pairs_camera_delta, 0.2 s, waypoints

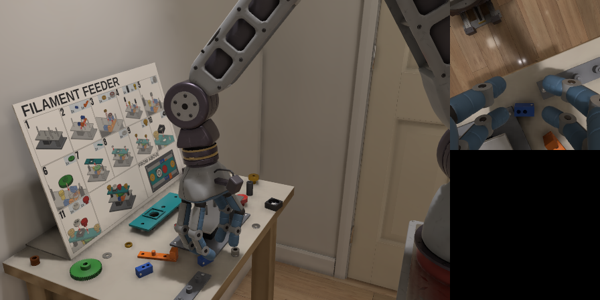R -18 164 762, 14 96 24, -73 26 -63, 36, tips 18 -26 146, 18 26 146, -18 26 146, -18 -26 146. Base. Camera 495, -1 -93 -37

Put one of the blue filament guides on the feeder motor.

position x=-3 y=+12 z=+10 rotation rx=+0.0 ry=+0.9 rz=+0.4 grip=+1 | base forward=+0 left=+0 turn_left=+0.0
